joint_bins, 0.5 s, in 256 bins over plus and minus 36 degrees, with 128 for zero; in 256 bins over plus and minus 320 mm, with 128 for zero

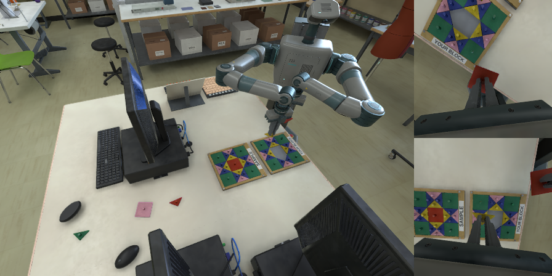R joints 95 25 -88 104 -85 92 45, 572 -69 159, -1 0 -100, -56 83 1, 11. L joints 88 13 -85 133 92 -94 113, 360 -2 129, -1 0 -100, -12 -99 0, 11. Torso joints 586. Base. Camera 1377 -173 959, -61 -22 -76, -34 94 0

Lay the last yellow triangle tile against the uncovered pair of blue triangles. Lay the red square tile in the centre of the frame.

112 88 115 84 112 112 114 14 129 128 129 128 130 128 128 14 127 128 128 128
